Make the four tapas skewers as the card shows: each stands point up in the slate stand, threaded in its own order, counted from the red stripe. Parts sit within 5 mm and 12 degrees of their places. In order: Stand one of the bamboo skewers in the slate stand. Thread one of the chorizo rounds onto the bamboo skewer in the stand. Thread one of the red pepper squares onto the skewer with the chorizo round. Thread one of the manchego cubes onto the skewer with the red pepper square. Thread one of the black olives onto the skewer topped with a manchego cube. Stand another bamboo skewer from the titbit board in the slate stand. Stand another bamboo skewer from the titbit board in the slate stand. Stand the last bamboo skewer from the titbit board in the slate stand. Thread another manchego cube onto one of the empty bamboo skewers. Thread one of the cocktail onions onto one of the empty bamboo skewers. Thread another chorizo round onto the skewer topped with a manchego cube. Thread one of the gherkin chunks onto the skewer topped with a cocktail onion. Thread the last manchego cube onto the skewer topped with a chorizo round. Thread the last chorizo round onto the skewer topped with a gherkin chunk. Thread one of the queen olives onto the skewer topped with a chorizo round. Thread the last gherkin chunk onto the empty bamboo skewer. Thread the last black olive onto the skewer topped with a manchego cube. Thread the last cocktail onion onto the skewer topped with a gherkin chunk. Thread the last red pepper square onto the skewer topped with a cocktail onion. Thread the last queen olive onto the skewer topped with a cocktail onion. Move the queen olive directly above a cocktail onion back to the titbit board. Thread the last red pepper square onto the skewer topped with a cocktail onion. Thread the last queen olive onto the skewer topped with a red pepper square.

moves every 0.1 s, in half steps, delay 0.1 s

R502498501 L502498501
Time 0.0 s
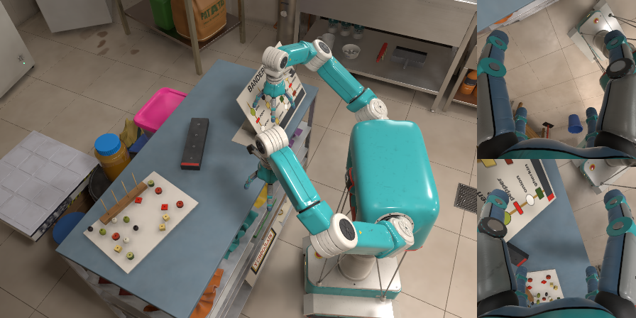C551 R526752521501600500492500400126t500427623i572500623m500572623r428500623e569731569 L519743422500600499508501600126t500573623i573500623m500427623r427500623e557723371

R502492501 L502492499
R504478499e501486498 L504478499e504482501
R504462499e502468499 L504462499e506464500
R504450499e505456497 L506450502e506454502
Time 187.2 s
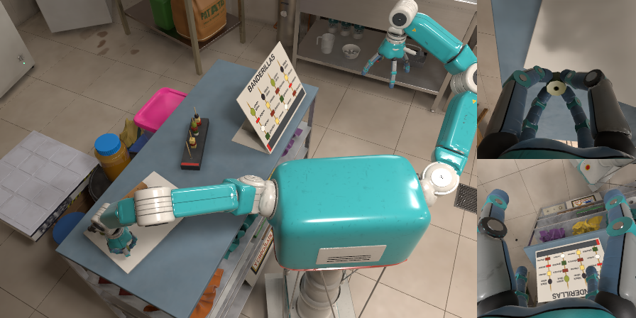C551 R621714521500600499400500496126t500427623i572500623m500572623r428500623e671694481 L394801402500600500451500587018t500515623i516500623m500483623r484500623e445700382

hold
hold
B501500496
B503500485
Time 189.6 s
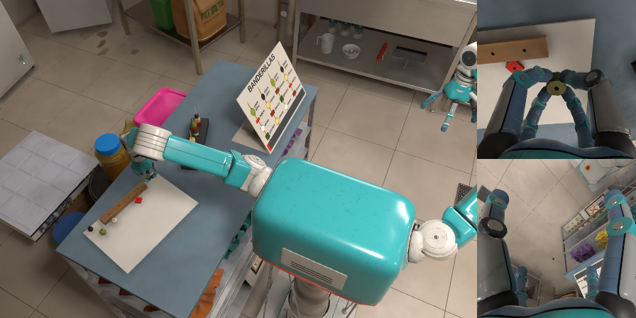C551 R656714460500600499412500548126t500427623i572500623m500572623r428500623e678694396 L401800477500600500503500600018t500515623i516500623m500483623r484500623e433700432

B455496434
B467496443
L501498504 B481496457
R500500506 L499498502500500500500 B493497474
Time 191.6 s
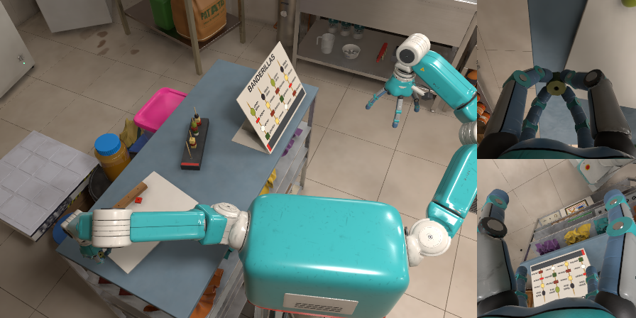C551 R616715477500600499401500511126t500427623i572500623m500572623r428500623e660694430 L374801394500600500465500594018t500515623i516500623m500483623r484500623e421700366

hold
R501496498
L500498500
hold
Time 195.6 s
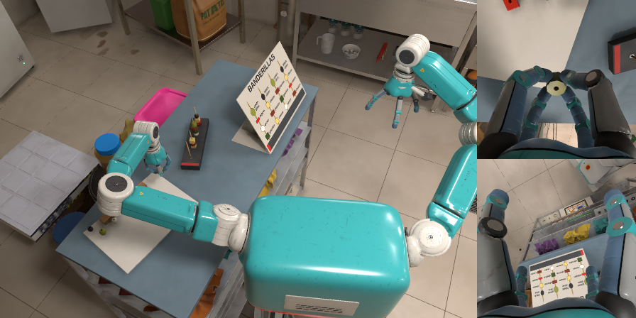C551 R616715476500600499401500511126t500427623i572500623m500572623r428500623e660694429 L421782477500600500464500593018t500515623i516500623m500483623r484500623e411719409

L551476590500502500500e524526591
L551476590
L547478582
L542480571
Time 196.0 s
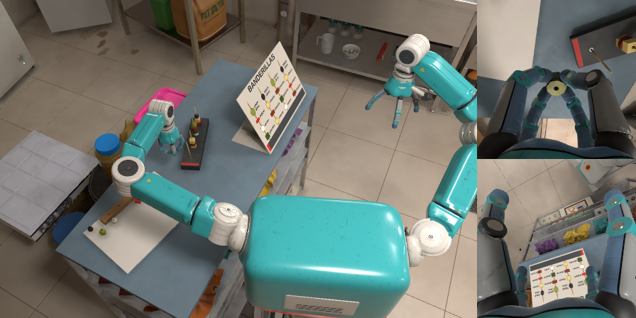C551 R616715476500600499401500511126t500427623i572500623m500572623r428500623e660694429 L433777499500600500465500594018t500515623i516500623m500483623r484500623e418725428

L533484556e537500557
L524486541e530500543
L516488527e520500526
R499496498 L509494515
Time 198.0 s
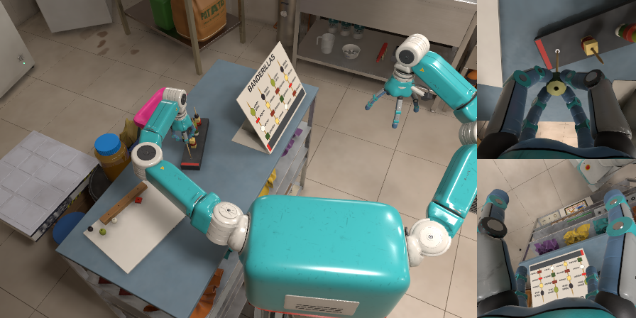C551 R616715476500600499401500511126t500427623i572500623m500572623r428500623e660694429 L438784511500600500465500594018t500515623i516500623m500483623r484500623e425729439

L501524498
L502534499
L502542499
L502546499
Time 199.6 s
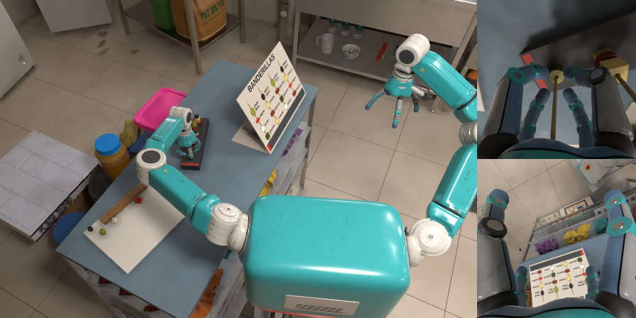C551 R616715476500600499401500511126t500427623i572500623m500572623r428500623e660694429 L439804511500600500465500594029t500521623i522500624m500479623r479500623e425736441

L501420498
L499400496
L484400483i499500500
L467420469
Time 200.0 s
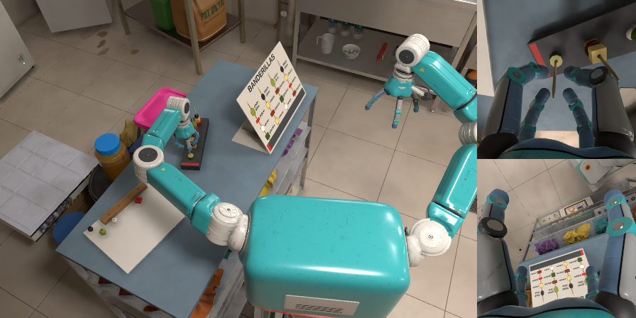C551 R616715476500600499401500511126t500427623i572500623m500572623r428500623e660694429 L437785510500600500465500594029t500521623i522500624m500479623r479500623e424729438

L443458448
L427494431
L419510423
L419510423
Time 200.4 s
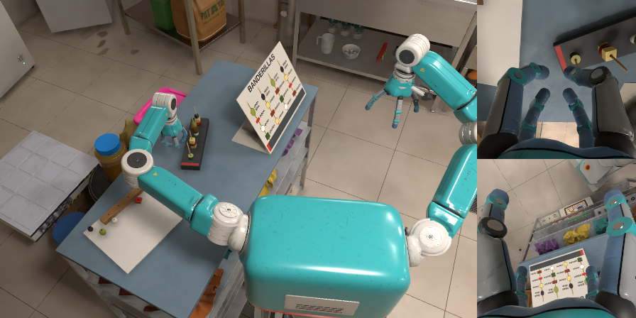C551 R616715476500600499401500511126t500427623i572500623m500572623r428500623e660694429 L425780499500600500465500594029t500521623i521500624m500479623r479500623e416725425

L418510425
L418512425
L418512425
L417512423i501500500
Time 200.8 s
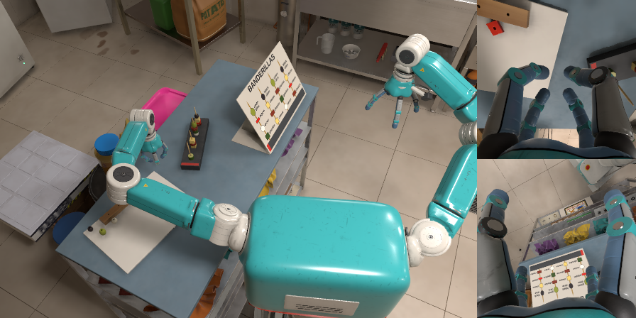C551 R616715476500600499401500511126t500427623i572500623m500572623r428500623e660694429 L405784480500600500465500594029t500521623i521500624m500479623r479500623e411720409

L417512423
L418510425
L418510425
L418512425
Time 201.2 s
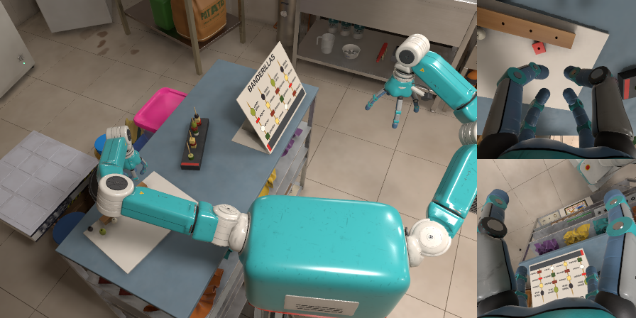C551 R616715476500600499401500511126t500427623i572500623m500572623r428500623e660694429 L390786466500600500465500594029t500521623i522500624m500479623r479500623e411715398

L416512425
L418512425502498501500
L418512425
L418512425
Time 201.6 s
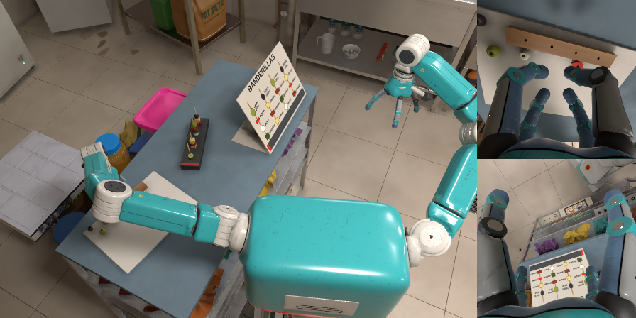C551 R616715476500600499401500511126t500427623i572500623m500572623r428500623e660694429 L372790450501600501464500593029t500521623i522500624m500479623r479500623e411713393

L420514426
L425518431
L437524442499500502500
L453528457
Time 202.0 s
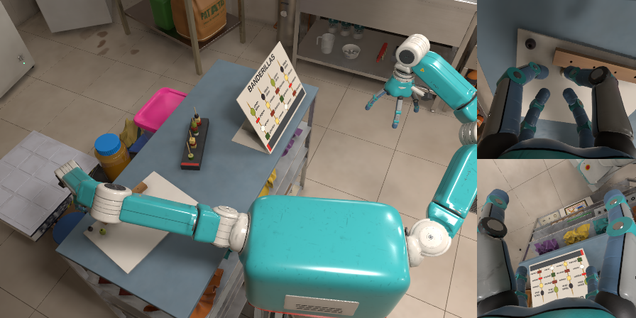C551 R616715476500600499401500511126t500427623i572500623m500572623r428500623e660694429 L354795433501600501464500593029t500521623i522500624m500479623r479500623e410716395

L472526472
L487522486
L495512495
hold
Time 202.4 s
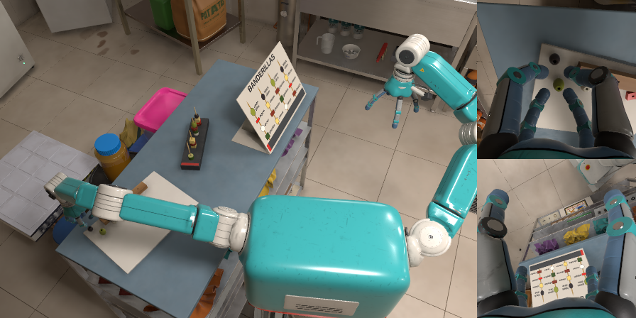C551 R616715476500600499401500511126t500427623i572500623m500572623r428500623e660694429 L350800430500600500464500593029t500521623i522500624m500479623r479500623e409719397

hold
hold
hold
hold
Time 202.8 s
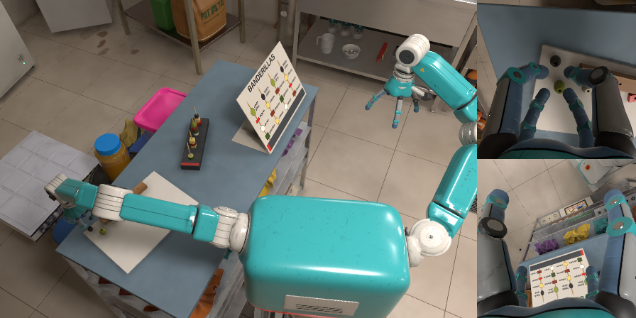C551 R616715476500600499401500511126t500427623i572500623m500572623r428500623e660694429 L350800430500600500464500593029t500521623i522500624m500479623r479500623e409719397

L502496501
hold
L500498500
hold
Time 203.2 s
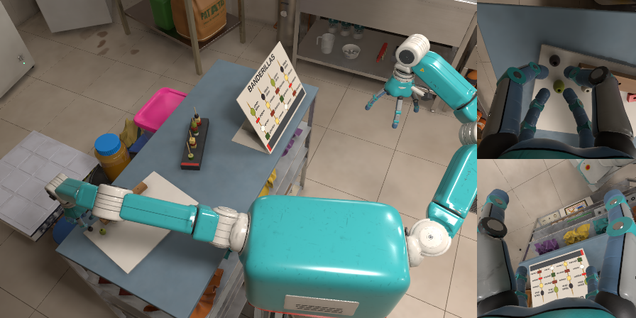C551 R616715476500600499401500511126t500427623i572500623m500572623r428500623e660694429 L351800430500600500464500593029t500521623i522500624m500479623r479500623e409719397

hold
L501512498
L499530496
L499546496
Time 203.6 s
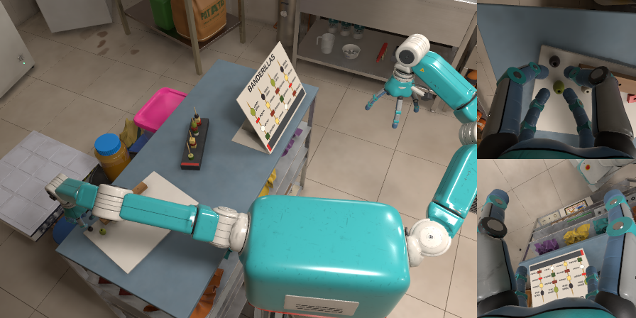C551 R616715476500600499401500511126t500427623i572500623m500572623r428500623e660694429 L351802430500600500464500593029t500521623i522500624m500479623r479500623e409721398

L499554496
L499548498
L499536498t500495500i495500500m500504500r505500500
L501524498t500494500i494500500m500505500
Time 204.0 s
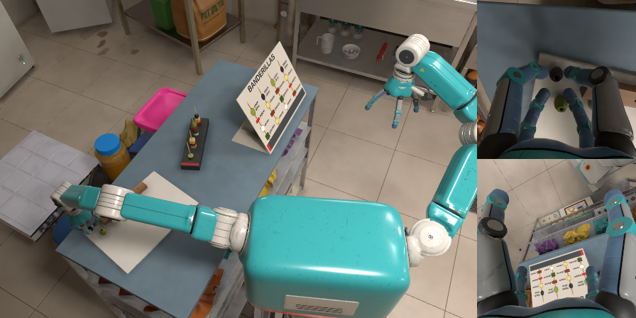C551 R616715476500600499401500511126t500427623i572500623m500572623r428500623e660694429 L350814429500600500464500593028t500520623i521500624m500479623r480500623e408727401

L500514500t500494500i494500500m500505500r505500500
Lt500494500i493500500m500505500r506500500
Lt500494500i493500500m500505500r506500500
Lt500499499i498500499m500501499r506500499
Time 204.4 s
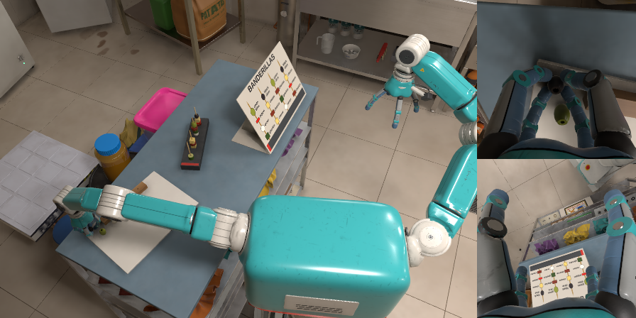C551 R616715476500600499401500511126t500427623i572500623m500572623r428500623e660694429 L350816429500600500464500593017t500514624i515500624m500484624r485500624e408728402

L501498498t500495497i492500496m500507496r507500496
L501494498t500491495i486500492m500513493r513500493
L501474498t500487493i481500489m500518491r517500490
L501450502
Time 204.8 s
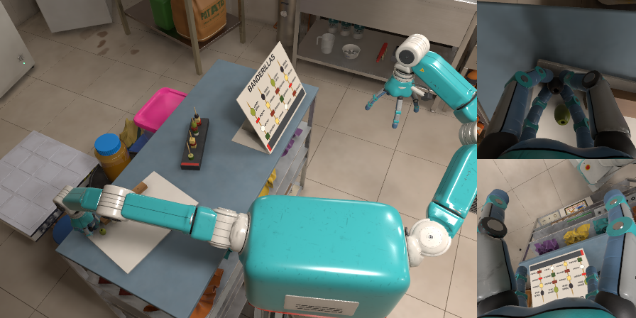C551 R616715476500600499401500511126t500427623i572500623m500572623r428500623e660694429 L350815429500600500464500593015t500513623i514500624m500485623r486500623e408727401

L518430517
L536422536t500489494
L555438558
L570460572
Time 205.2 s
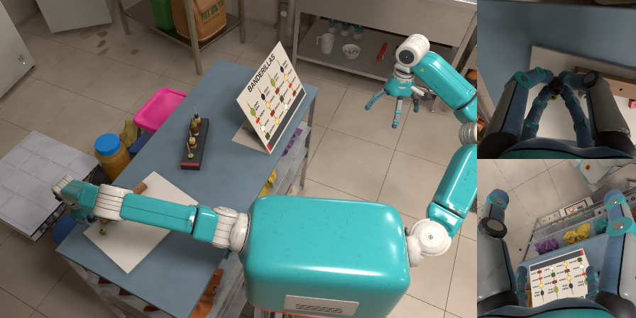C551 R616715476500600499401500511126t500427623i572500623m500572623r428500623e660694429 L355801435500600500464500593014t500513623i514500623m500485623r486500623e410717396

L574472579
L576474580
L576474580
L576474580501500498500
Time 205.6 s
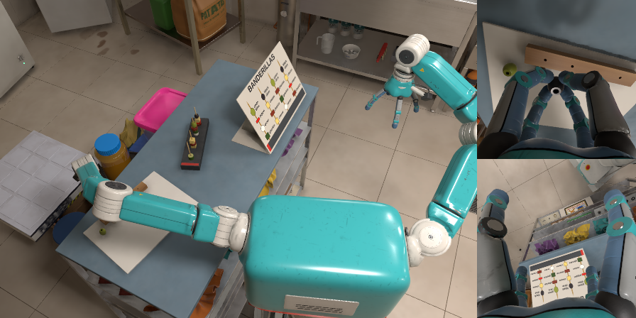C551 R616715476500600499401500511126t500427623i572500623m500572623r428500623e660694429 L374795454499600500464499593014t500513623i514500623m500485623r486500623e410716397

L576476580
L575476577
L575474577
L576474580
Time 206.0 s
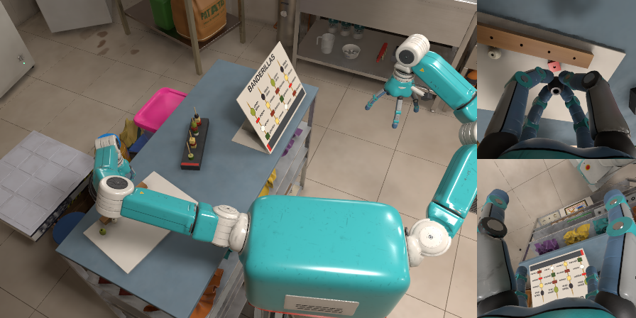C551 R616715476500600499401500511126t500427623i572500623m500572623r428500623e660694429 L390791472500600501464500593014t500513623i514500623m500485623r486500623e410719404

L576474580
L574474579498502499500e514520564
L575474577
L576472580
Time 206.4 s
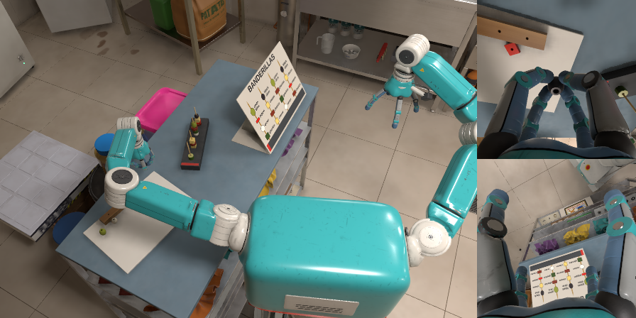C551 R616715476500600499401500511126t500427623i572500623m500572623r428500623e660694429 L406786489500600500465500594014t500513623i514500623m500485623r486500623e413724418

L575474577
L575474577
L575474577
L574474579
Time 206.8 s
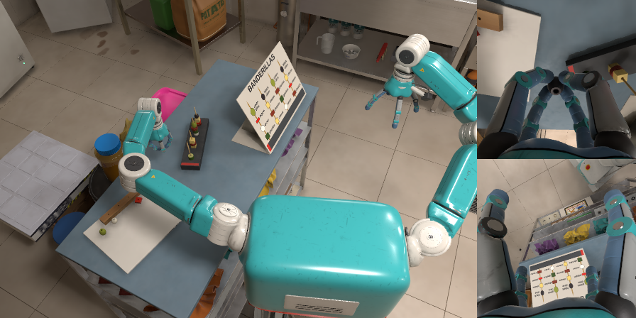C551 R616715476500600499401500511126t500427623i572500623m500572623r428500623e660694429 L420782505500600500465500594014t500513623i514500623m500485623r486500623e421728435

L572476574
L565478567
L550480552
L537484539
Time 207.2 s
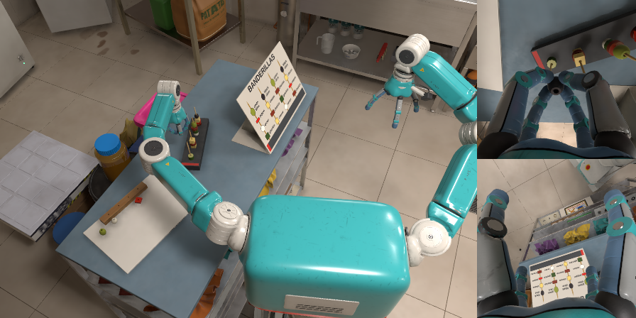C551 R616715476500600499401500511126t500427623i572500623m500572623r428500623e660694429 L435777520500600500465500594014t500513623i514500623m500485623r486500623e435729449

L525488523
L515492514502500501500
hold
hold
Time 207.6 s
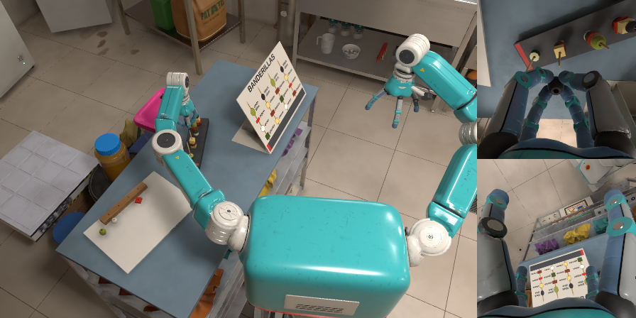C551 R616714476500600499401500511126t500427623i572500623m500572623r428500623e660694429 L440776526500600500465500593014t500513623i514500623m500485623r486500623e440729453

hold
hold
hold
hold
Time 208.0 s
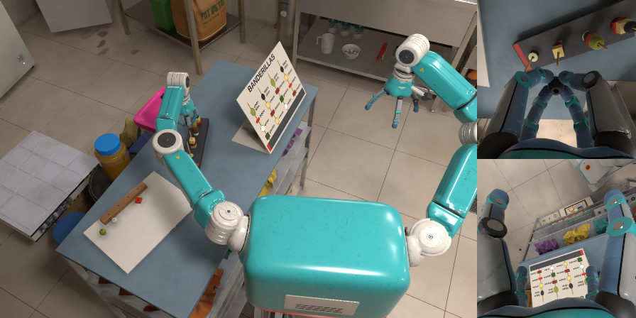C551 R616715476500600499401500511126t500427623i572500623m500572623r428500623e660694429 L440776526500600500465500593014t500513623i514500623m500485623r486500623e439729453

L499494498
hold
hold
Li483500491r517500490
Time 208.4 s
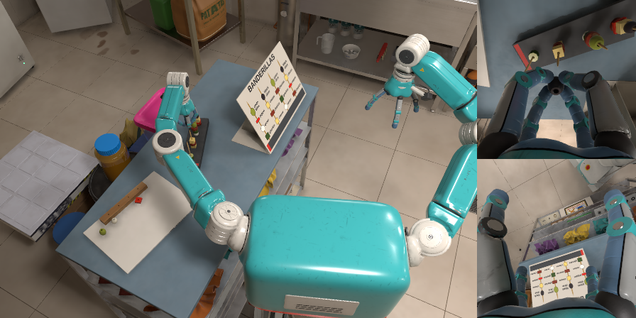C551 R616715476500600499401500511126t500427623i572500623m500572623r428500623e660694429 L440776526500600500465500593014t500513623i514500623m500485623r486500623e439729453

L501498498
L498508501
L497518503
L497524503
